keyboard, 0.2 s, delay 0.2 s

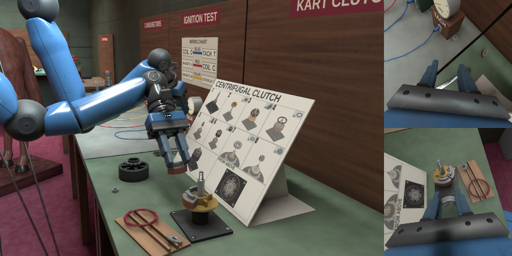R -30 272 743, 32 71 -63, -89 0 -45, 33. L -43 239 1189, 27 80 53, 89 0 -45, 46. Base. Camera 1234, 0 25 97, 100 -2 0

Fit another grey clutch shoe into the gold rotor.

R> d21 r17 s35 x6
